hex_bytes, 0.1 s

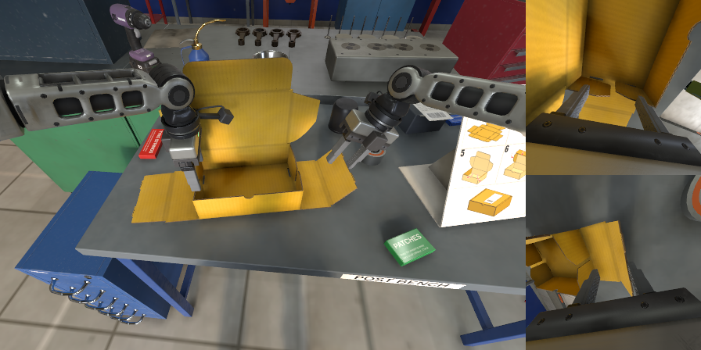R 192 416 411, -40 92 -4, 91 40 10, 51. L -154 413 374, 0 100 0, 11 0 -99, 82. Base. Head 0 49. Camera 497, 0 75 66, 100 0 0

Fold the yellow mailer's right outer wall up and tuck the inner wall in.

8048877BE8008008008B38008008008008008003EA800800800800800
